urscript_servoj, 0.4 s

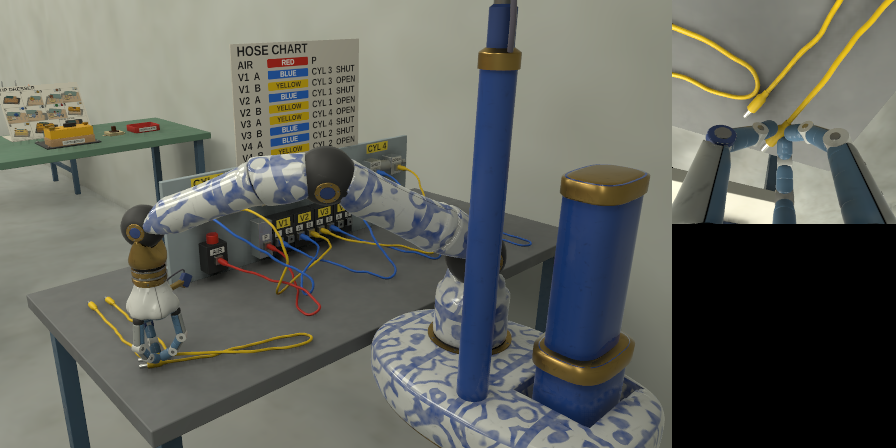R joints -71 53 -29 65 25 68 -129, 391 488 49, 0 0 -100, -99 14 0, 7, tips 0 -17 143, 7 5 141, -7 5 142. Torso joints 507. Base. Camera -560 889 647, 71 -62 -33, -66 -75 0
servoj([-1.2342, 0.9283, -0.5049, 1.1324, 0.4341, 1.1857, -2.2602])
rq_move(243)
set_thumb([0.000, -0.017, 0.143])
set_index([0.007, 0.005, 0.141])
set_middle([-0.007, 0.005, 0.142])
set_torso([0.507])
set_base([0.000, 0.000, 0.0000])

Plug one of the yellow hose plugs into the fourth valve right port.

servoj([-1.2402, 0.8907, -0.5110, 1.1645, 0.4247, 1.1917, -2.2534])
rq_move(255)
set_thumb([0.000, 0.003, 0.132])
set_index([0.002, -0.007, 0.134])
set_middle([-0.005, -0.009, 0.136])
set_base([0.000, 0.000, -0.0002])
